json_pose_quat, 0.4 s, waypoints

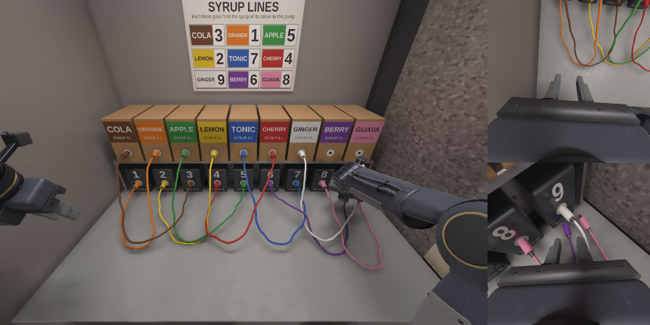R 599 -387 55, 54 -42 -72, -61 -79 0, 30. L 342 387 217, 43 0 -90, 0 -100 0, 30. Base. Head 0 31. Camera 62 0 515, 86 0 -52, 0 -100 0
{"right": {"position": [0.599, -0.387, 0.055], "rotation": [0.121, 0.878, -0.302, 0.351], "gripper": 0.030}, "left": {"position": [0.342, 0.387, 0.217], "rotation": [0.000, 0.976, 0.000, 0.219], "gripper": 0.030}, "base": [0.000, 0.000, 0.000], "head": [0.001, 0.542]}

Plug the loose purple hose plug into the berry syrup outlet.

{"right": {"position": [0.626, -0.404, 0.028], "rotation": [0.126, 0.875, -0.299, 0.360]}, "head": [0.000, 0.544]}
